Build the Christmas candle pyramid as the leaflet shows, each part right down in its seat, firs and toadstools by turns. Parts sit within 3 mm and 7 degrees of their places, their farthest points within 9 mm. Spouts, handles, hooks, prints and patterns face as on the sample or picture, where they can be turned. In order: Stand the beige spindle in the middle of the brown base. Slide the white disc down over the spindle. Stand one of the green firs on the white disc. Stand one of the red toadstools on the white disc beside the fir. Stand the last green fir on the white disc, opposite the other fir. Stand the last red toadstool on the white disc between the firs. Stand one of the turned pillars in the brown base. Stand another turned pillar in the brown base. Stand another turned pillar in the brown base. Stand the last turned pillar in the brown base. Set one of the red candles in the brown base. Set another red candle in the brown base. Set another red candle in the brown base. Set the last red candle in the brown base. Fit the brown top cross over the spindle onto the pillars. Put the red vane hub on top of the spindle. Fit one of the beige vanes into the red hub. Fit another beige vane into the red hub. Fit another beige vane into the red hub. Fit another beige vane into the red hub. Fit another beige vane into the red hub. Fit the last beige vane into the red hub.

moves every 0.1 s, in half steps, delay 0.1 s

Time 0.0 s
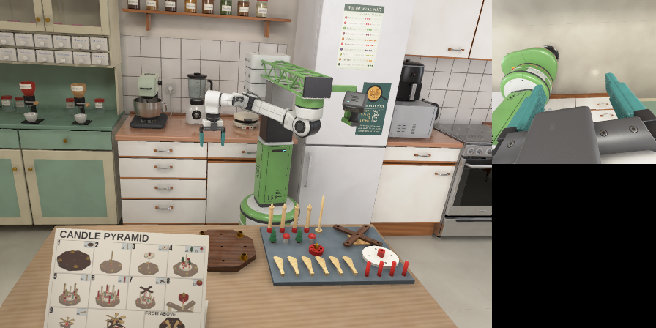C521 R473650693500600500403500474094e516607766

hold
R500496500
R500490500e500490500
R500480500e500480500
R500472500e500470500
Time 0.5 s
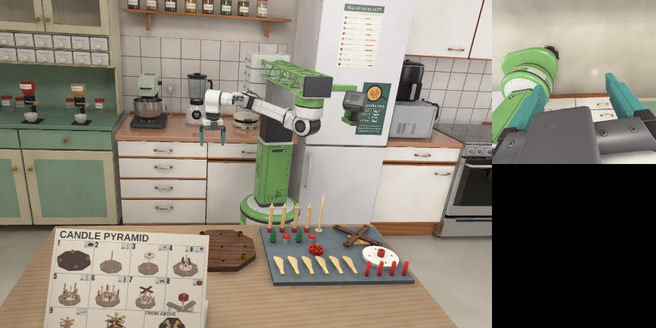C521 R473647693500600500403500474094e516605766

R500464500e500464500
R500454500e500458500
R500446500e500454500
R500448500e500452500
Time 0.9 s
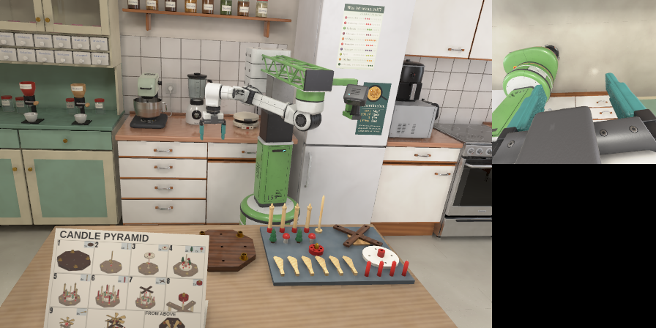C521 R473638693500600500403500474094e516596766

R500454500e500454500
R500454500e500454500
R500454500e500456500
R500456500e500456500
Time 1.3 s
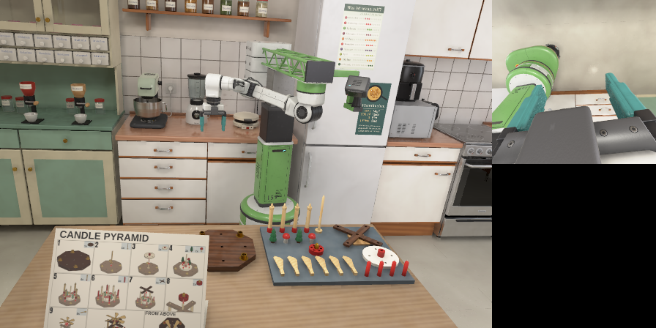C521 R473627693500600500403500474094e516586766

R500456500e500456500
R501458502e501458502
R501458502e501458502
R500456500e500456500
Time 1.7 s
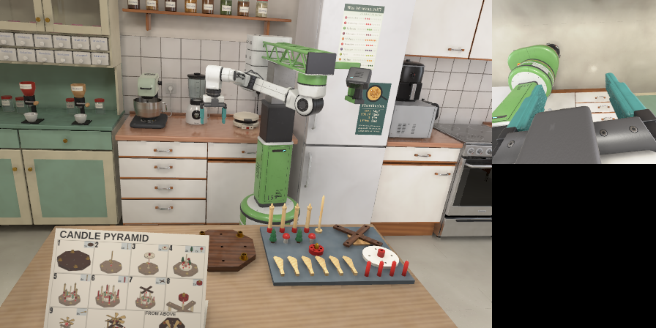C521 R473618693500600500403500474094e516577766

R500454500e500454500
R500456500e500456500
R500456500e500458500
R500460500e500460500
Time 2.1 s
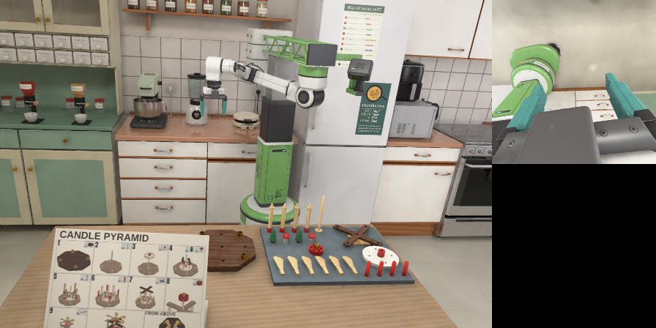C521 R473610693500600500403500474094e516570766

R500460500e500460500
R500460500e500460500
R500458500e500460500
R500462500e500460500
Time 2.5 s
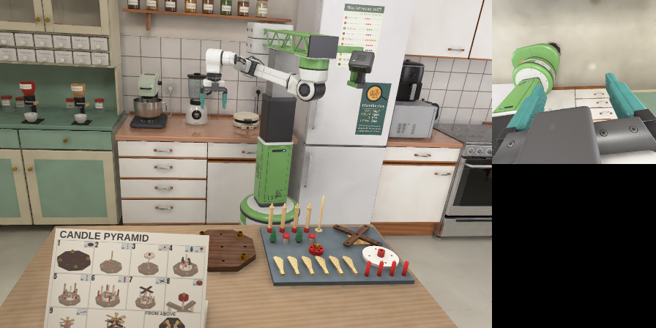C521 R473601693500600500403500474094e516561766

R500460500e500460500
R500460500e500460500
R500460500e500462500
R500466500e500464500
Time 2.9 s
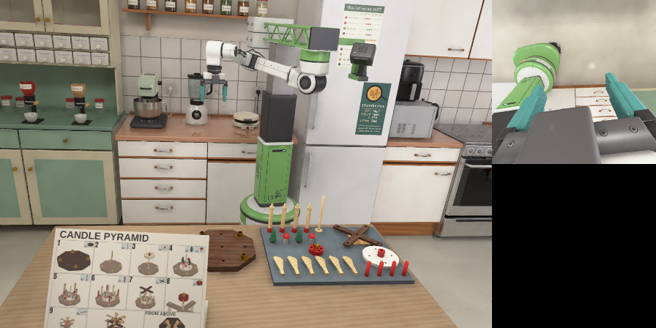C521 R473592693500600500403500474094e516550766

R500472500e501468502
R500482500e498478501
Re499492503
hold
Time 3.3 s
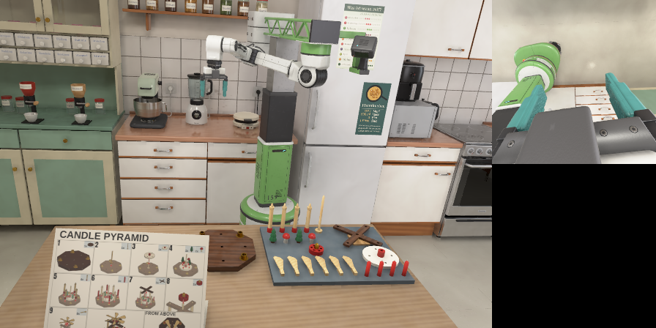C521 R473588693500600500403500474094e516546766

R503498501
hold
hold
hold
B502495500
